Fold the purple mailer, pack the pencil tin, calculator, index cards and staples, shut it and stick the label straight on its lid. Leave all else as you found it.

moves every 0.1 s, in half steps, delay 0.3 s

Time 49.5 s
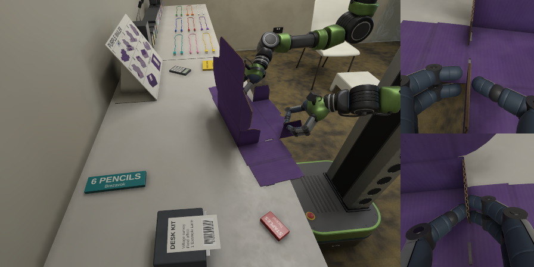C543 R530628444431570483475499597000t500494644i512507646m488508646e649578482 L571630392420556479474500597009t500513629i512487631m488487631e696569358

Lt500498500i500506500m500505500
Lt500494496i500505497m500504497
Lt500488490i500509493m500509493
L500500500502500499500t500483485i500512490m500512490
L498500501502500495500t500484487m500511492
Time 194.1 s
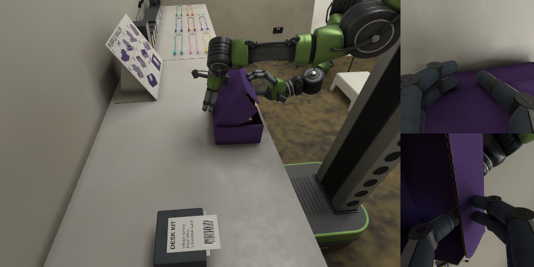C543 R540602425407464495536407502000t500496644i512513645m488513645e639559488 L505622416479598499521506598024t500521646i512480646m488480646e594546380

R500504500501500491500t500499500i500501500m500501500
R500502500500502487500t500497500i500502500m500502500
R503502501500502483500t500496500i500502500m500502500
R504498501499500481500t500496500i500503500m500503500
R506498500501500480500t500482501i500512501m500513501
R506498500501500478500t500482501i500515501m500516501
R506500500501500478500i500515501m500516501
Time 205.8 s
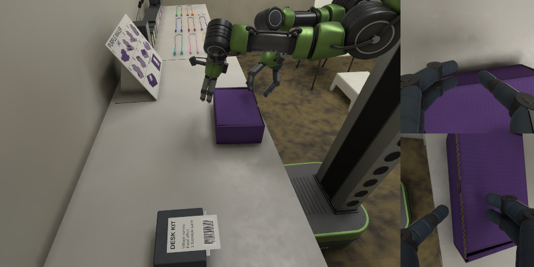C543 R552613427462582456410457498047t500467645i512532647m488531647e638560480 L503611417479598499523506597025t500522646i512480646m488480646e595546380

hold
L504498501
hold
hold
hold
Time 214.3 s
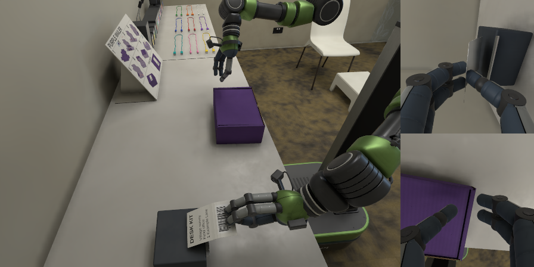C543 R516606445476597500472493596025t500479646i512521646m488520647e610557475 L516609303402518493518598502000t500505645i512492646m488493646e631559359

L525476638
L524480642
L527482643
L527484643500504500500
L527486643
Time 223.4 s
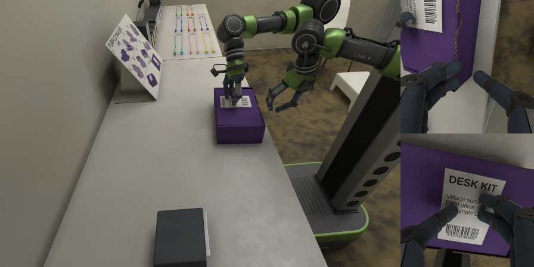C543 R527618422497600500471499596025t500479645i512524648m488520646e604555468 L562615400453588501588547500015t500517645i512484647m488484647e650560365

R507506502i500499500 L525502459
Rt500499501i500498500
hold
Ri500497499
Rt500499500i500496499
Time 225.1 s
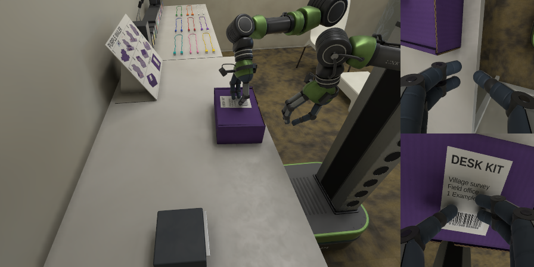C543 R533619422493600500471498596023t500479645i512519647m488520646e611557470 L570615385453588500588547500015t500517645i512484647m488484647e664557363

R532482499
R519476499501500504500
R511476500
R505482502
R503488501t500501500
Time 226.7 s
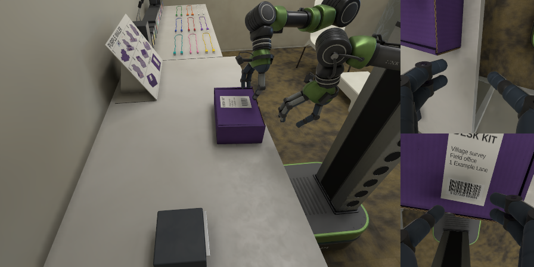C543 R543610425484599500472495596063t500459646i512539647m488539647e626560475 L570615385453588500588547500059t500539646i512463647m488463647e664557363

R560470599501502525500i500501500
R559472598501502525500
R552476585500502523500
R544480569501500519500
R530486547500500513500
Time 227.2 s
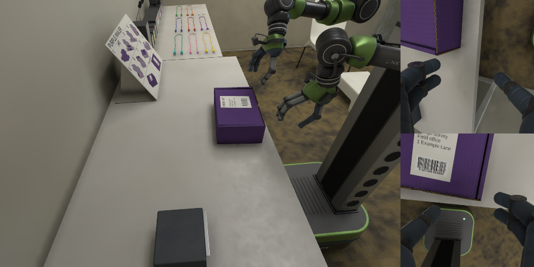C543 R553604443468595499473492596069t500456646i512542647m488543647e647559483 L570615386453588500588547500069t500544645i512458647m488458647e664557363

R519492527501500508500
hold
R504498505
hold
hold
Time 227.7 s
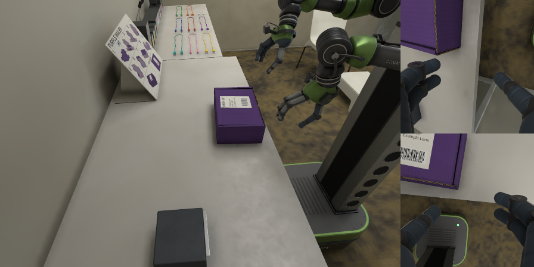C543 R560600455458591499474489596069t500456646i512543647m488543647e664555482 L571615385453588500588547500069t500544645i512458647m488458647e664557363

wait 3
R500500500
hold
L499500498
R499500498
hold
hold
L502500499
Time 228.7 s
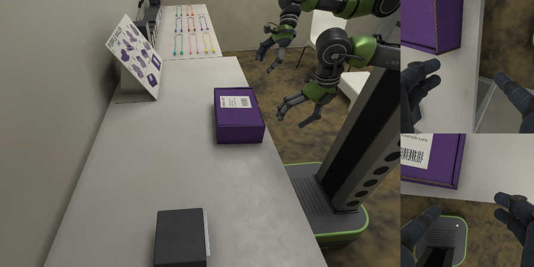C543 R560600455458591499474489596069t500456646i512543647m488543647e665554482 L570615385453588500588547500069t500544645i512458647m488458647e664557363

hold
hold
R503500501
hold
hold
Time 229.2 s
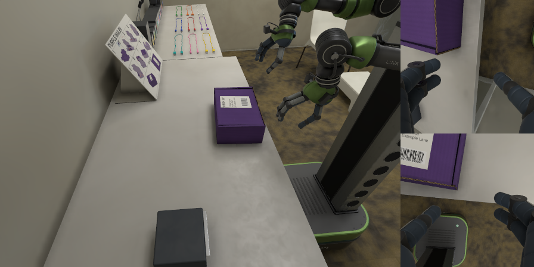C543 R560600455458591499474489596069t500456646i512543647m488543647e665555482 L570615385453588500588547500069t500544645i512458647m488458647e664557363

hold
hold
hold
hold
hold
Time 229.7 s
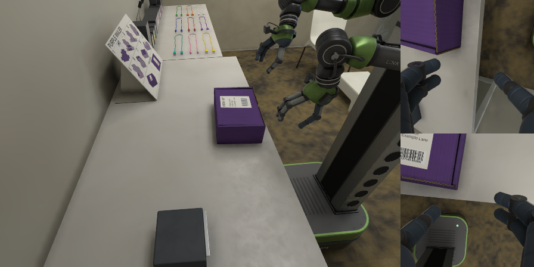C543 R560600455458591499474489596069t500456646i512543647m488543647e665554482 L570615385453588500588547500069t500544645i512458647m488458647e664557363

done
